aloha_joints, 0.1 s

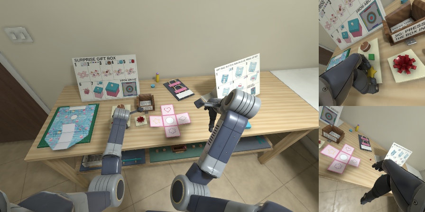R joints -40 40 49 112 -24 -99 -20, 500 -191 1000, 1 1 -100, 100 -5 1, 96, tips 15 -12 123, 21 106 124, 4 106 125, -13 107 122, -28 104 102. L joints -11 30 18 60 -28 -56 33, 619 246 768, 0 -1 -100, -86 -51 0, 21, tips 17 -22 106, 17 -72 107, 6 -44 74, -10 -40 66, -21 -39 60. Torso joints 610. Base. Camera 114 4 1472, 69 4 -73, 5 -100 0
[-0.200, 0.530, 0.314, 1.044, -0.482, -0.983, 0.569, 0.22, 0.017, -0.022, 0.106, 0.017, -0.072, 0.107, 0.006, -0.044, 0.074, -0.010, -0.040, 0.066, -0.021, -0.039, 0.060, -0.702, 0.697, 0.849, 1.954, -0.413, -1.720, -0.356, 1.00, 0.015, -0.012, 0.123, 0.021, 0.106, 0.124, 0.004, 0.106, 0.125, -0.013, 0.107, 0.122, -0.028, 0.104, 0.102, 0.610, 0.000, 0.000, 0.000]

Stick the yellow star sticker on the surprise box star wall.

[-0.199, 0.531, 0.314, 1.043, -0.482, -0.983, 0.569, 0.05, 0.017, -0.026, 0.105, 0.017, -0.068, 0.105, 0.006, -0.044, 0.070, -0.010, -0.040, 0.062, -0.021, -0.039, 0.057, -0.701, 0.697, 0.849, 1.954, -0.414, -1.721, -0.356, 1.00, 0.015, -0.012, 0.123, 0.021, 0.106, 0.124, 0.004, 0.106, 0.125, -0.013, 0.107, 0.122, -0.028, 0.104, 0.102, 0.610, 0.000, 0.000, 0.000]
